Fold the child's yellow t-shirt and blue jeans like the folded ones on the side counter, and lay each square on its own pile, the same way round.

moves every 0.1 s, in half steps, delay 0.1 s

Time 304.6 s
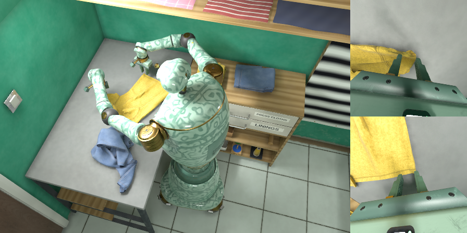C558 R445871566500600501416500554030e515800565 L380870519497599510469490594036e410821447

R502512498 L502512498496500500500
R504526498498502502500 L502526498494500498500
R504534498 L502530500492502498500
R504530500 L502526498492502500500
R502518498 L502514498
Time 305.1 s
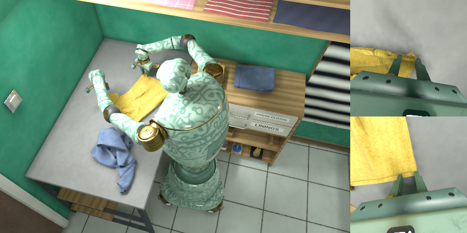C558 R445877566500600500416500555030e516804565 L381876519498600504469496595036e413820451

L502506498498500500500
hold
hold
R502500500
R502502500 L500502500
R502504498 L500504500
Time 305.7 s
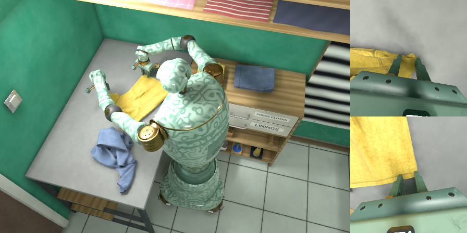C558 R445878566500600500416500555030e516804565 L381877519499600503469496595036e414820452

R500504500 L500504500
R500504500 L500504498
R500504498 L500504498
R500506498500500500496 L500504498500500500495
R500506500
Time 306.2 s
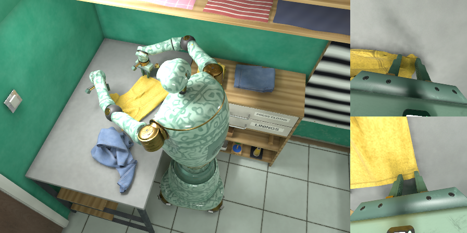C558 R446880566500600500416500555029e515805565 L381878519499600503469496595034e414820452

R500506500 L500502500
L500502500
R500506500500500500497 L500504500500500500496
hold
R500506500500500500496 L500504502500500500496
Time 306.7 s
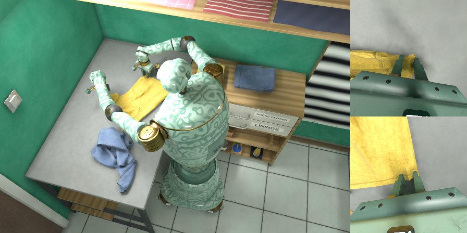C558 R446880566500600500416500555024e515805564 L381878519499600503470497595027e414820453

hold
R500504500
L500506502
R500506500500500500496 L500506500502500500495
hold
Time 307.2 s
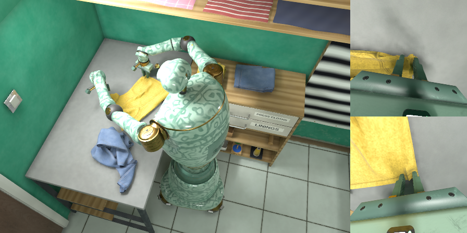C558 R446880566500600500416500555018e515805564 L381878519499600503470496595019e414820453

R500506500500500500496 L500504502500500500495
hold
R500504500500500502497 L500506502500498500495
hold
R500506502
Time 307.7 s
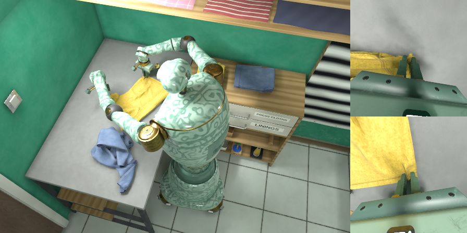C558 R446880566499600500416500555012e515805565 L381878519499600503469497595011e414819453

hold
hold
R500506500500500500494 L500506500500500500495
R500506500500500500494 L500506500500500500495
L500506500
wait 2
L500506500500500500490
hold
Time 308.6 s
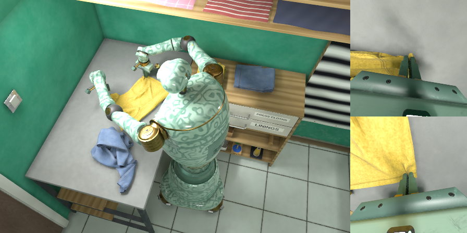C558 R446880566499600500417500555003e515805565 L381878519499600503469496595005e414819453

hold
hold
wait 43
R502504504500502500500 L498504500504502500500
R504502510502504502500 L496500502506504502500
R505500512504506504500 L494498504508504502500
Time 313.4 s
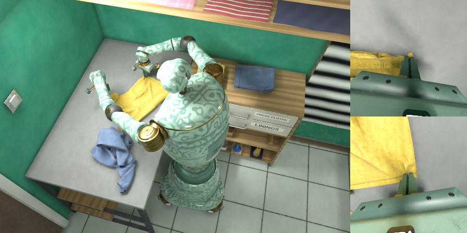C558 R446880566499600500417499556003e516805565 L380878519498600506470494595003e413821451

R505498512504506504500 L494496504510502502500
R505496512504506504500 L494496504510502502500
R506494510502506504500 L494494504510502502500
R506494510502506502500 L494492506510504502500
R506494510504506502500 L494492506508504502500
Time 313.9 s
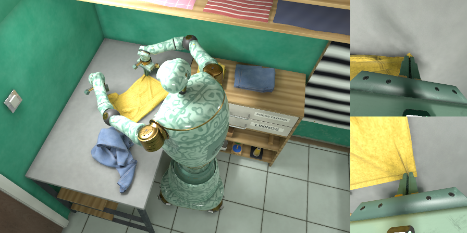C558 R447879569496600503420495560003e519805566 L379877520496599514473486595003e410823447

R506494510504506504500 L494492504508502502500
R506494510502504504500 L494492504510502502500
R506494508502506504500 L494494504510504502500
R504494508504506502500 L494494504508504502500
hold
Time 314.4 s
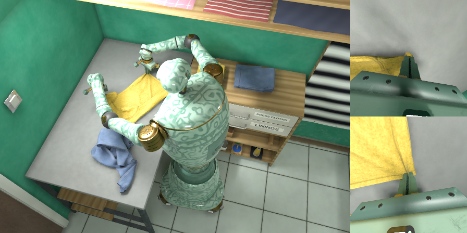C558 R448877572493600506424491564003e522804567 L377875522495597522476477594003e409825443

R502498502
hold
hold
hold
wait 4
R500490496502502504500 L504478498506492502500
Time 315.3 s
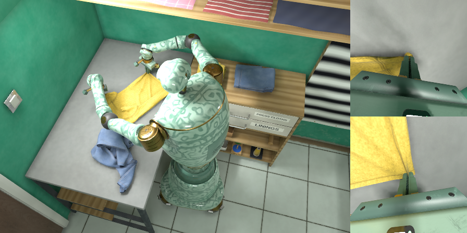C558 R448877573493600507424490565003e522804567 L376875522494597523477476594003e408825443

R502482494504502508500 L506458494510482502500
R504480492506502508500 L510454490508480502500
R506484494506502506500 L515460487506480502500
R508486494504500506500 L517464483506480502500
R510486490504500506500 L521466479508480502500
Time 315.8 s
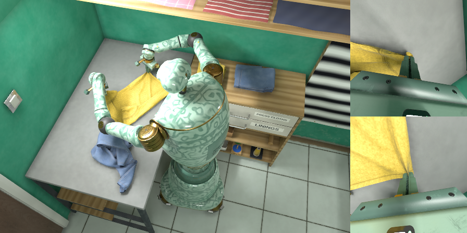C558 R449873571487598511426483565003e527803569 L379864519487595528461469587003e404827435

R511486488506500506500 L525468477508480502500
R513488489506500504500 L529470473506480502500
R515492487506502504500 L533474470506480502500
R517492485504502506500 L536478468506480504500
R517492483504500506500 L538482466506480504500
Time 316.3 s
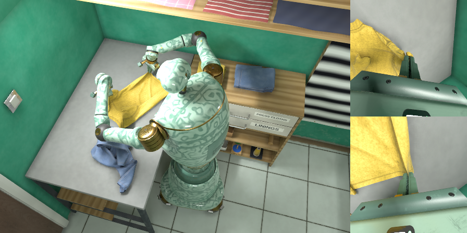C558 R453870568481597516428475565003e533801570 L387856512477592532447461575003e401829426

R519494483506500504500 L540486464506480504500
R519496483506500504500 L540490462504480504500
R517498483504502506500 L540494462504480504500
R519500483504502506500 L542498460504480504500
R519500483506500504500 L542502462504480504500
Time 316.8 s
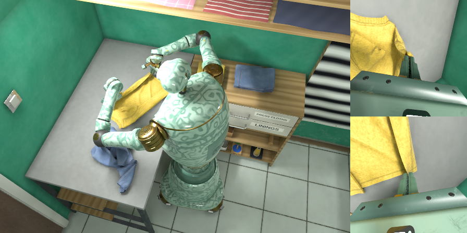C558 R458869563476595520430469564003e539802571 L398854502467589532436454562003e400830419

R519502483506500504500 L542508462504480504500
R517504483506500506500 L540512462504480504500
R517504485506500506500 L538516464504480506500
R515506485504500504500 L536520468504480506500
R515508487504502504500 L533524470504480506500
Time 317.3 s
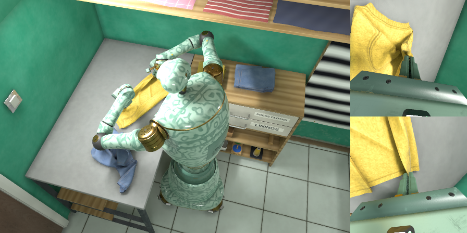C558 R462870559472593525432462562003e543803571 L409857492456585529429448547003e399831416

R515508489506502506500 L529526471504480506500
R513510489506500506500 L527530475504478506500
R511510488506500506500 L525532479502478506500
R508512490506500504500 L521534483502480506500e499490520
R506512494504500504500 L515534487502480506500e495480524
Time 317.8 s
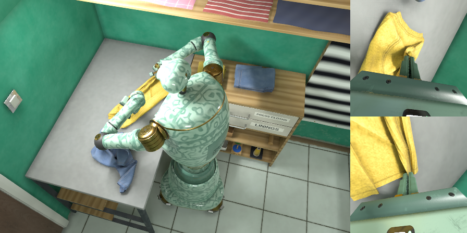C558 R465873556467590530434455561003e546805571 L416866486446581522425442531003e400832419

R502512496504500506500 L510536490502480506500e499482528
R502512498506502506500e500502500 L506536492502480506500e501484528
R502508498e498496500 L502522496502488504500e501490518
hold
hold
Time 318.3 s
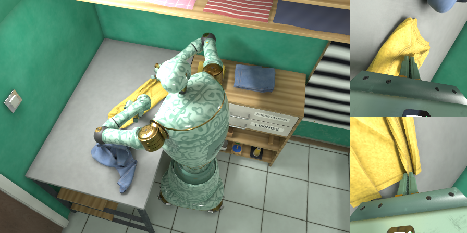C558 R466876555464587533436451560003e546806571 L417873485440578516424438520003e400829424

hold
R502498498498500498505 L504498498500500498510
R504498496498500498508 L506498498498500496508e494486504
R504498496498500498500 L506498498498500494500e494484506
R506498496496500496506 L506496498498500494505e496492502
R504498496496500496500 L506498496
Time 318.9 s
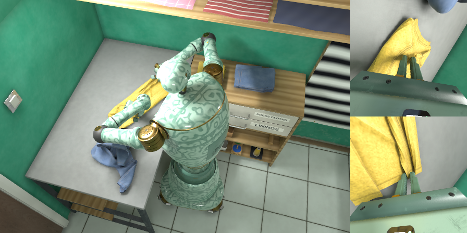C558 R466876555466589531435454560017e546805571 L418873485443580515422441521011e399827425

R504496496498500496505 L506496496500500496511
R504498496498500496500 L506498498498500494500
R506498494496500496500 L506496498498500494500
R506492494494500496500 L508492496498504492500
R508486492492500494503 L510486496497508488503
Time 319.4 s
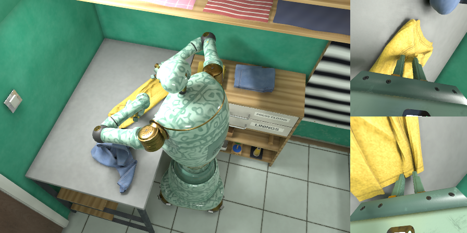C558 R468875554469591528434458562022e546804571 L420872484447583515419445522022e399826424

R508484492492498492500 L512484497495508484500
R506484492492500492500 L512484497495508484500
R508486492492500492500 L512484497495510486500
R508486492492500492503 L512484495495510486503
R508484492492500492500 L512482495495510486500
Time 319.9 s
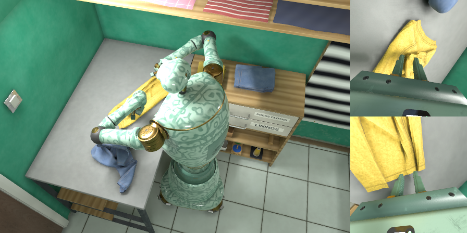C558 R470871552476595522431468564028e545801571 L423868483460591514415458531028e397824421

R506482490492500490517 L508480496495510484517
R497464482490500490500 L492464496493512484500
R483446471490500490516 L478448493491516484516
R480438465490500490500 L472440493491518484500e485470475
R480436465490500490516 L470440493493518484517
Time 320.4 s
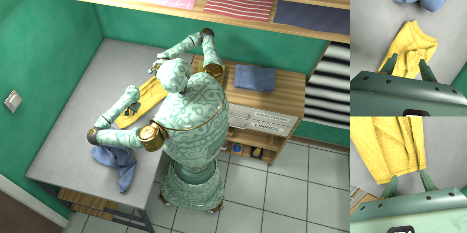C558 R468862547485598514428479567061e539795571 L421858482476596512414473544061e394818416

R480436465490500490500 L470438493493518484500
R480436465490500490517 L472438493491518484516
R480436465490500490500 L470438493491518486500
R480436465490500490516 L470438493491518486516
R480436465490500490500 L472438491491518484500
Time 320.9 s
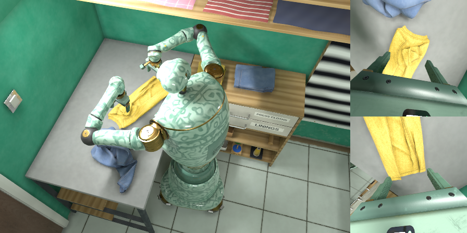C558 R462844538495600505427493568107e528786569 L413841480493600507421491560107e391806412

R481440467490500492500 L474442493493518486500e494466496
R489462479 L482464495496510492500
R496488494 L494488498
L500498500500500500500
hold
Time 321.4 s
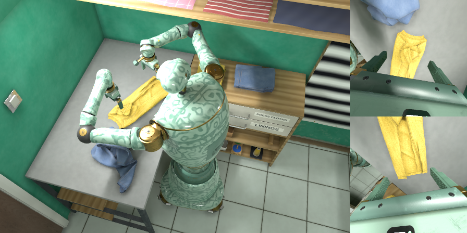C558 R459834532499600500427500568110e523782567 L409832479503600503427500568110e390801412

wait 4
R500500500
hold
hold
R502498500
hold
B501500495
B501500482
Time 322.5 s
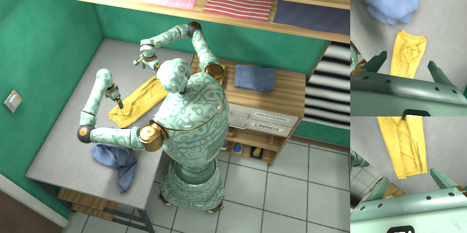C558 R459834533499600500427500568110e523782567 L409832479503600503427500568110e390801412

B501500465
B502499450
B503499441
B503499439
B502499444
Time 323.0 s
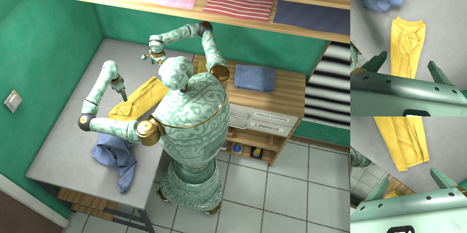C558 R476834543499600500439500579110e547782566 L417832498503600502439500579110e388801438

B502500457
B501500473
hold
hold
hold
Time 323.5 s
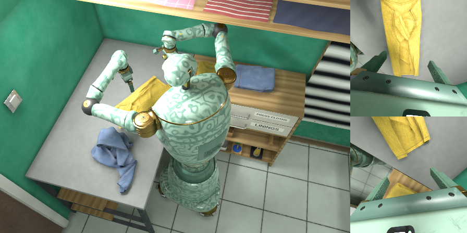C558 R488834548499600500449500586110e559782563 L425832510503600502448500585110e388801451

hold
hold
R500512492500514500493 L513512519500514500493e509504518
R499526486500528502487 L524528537500528500487e518514537
R499532486500534502500 L530534545500534502500e526528545
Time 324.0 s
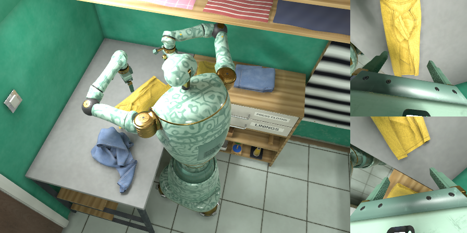C558 R488836547499600500455499589097e558784564 L426834513504600501454500589097e390802454

R499530486500534502493 L530532545502534502493
R497530484500534502500 L528530543502534500500
R497530484500534502493 L528532543502534500493
R499530486500534502500 L528532543502534502500
R499530486500534502493 L530532543502534502493
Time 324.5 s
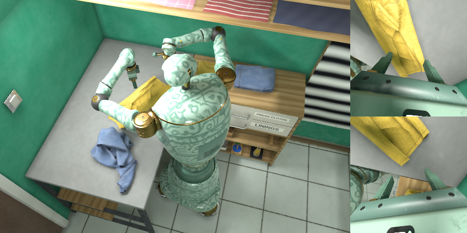C558 R487845543498600501485499599083e557791564 L434843525503600500485500599083e400812466

R499530484498534502500 L530532545502534502500
R499530484500534502493 L530534545502534500493e544528534
R499532484500534500500 L528532545502534500500
R497532484500534500494 L528532543502534502494
R497530484500534502500 L528532543502534502500
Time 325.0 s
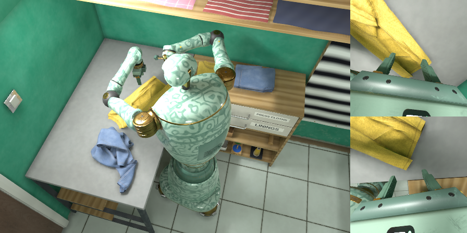C558 R486854539497600502518499598063e555798564 L441852537502600500518500598063e412820476

R499528486500532502493 L528532545502534500493e547518530
R499530484500532502500 L528532545502534500500e549512528
R499532484500534502493 L528530545504534502493
R499530484500534502500 L530530545504534502500
R499530484500534502493 L530532545502534502493
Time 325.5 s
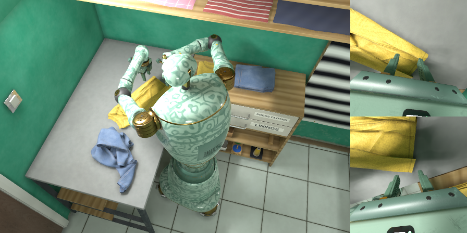C558 R486862535497600503548499588049e553806563 L449861550501600499548500588049e428824484

R497530486500534502500 L528532545502534502500
R499528486500532502500 L524530541502532502500
R498516490500520500500 L515518527504520500500
R500504496 L506504510504506500500
hold
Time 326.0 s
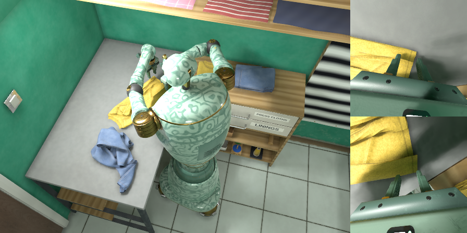C558 R485869532497600504568500573042e551812562 L455868559500600500569500573042e439822489

hold
R500518496 L494516496
R498536492498498500500 L488532493
R498542490 L484540491500498500500
R500538492 L486536493
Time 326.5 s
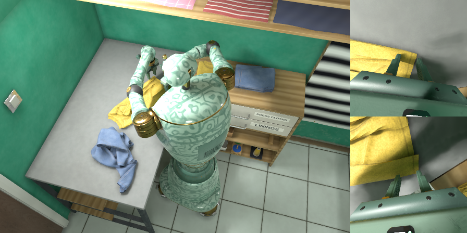C558 R485874531497600503568500574042e551816561 L453873558500600500568500573042e438826488

R502524494500500500500 L492524494
hold
hold
hold
R500500498 L500500500
R500502498 L500504500
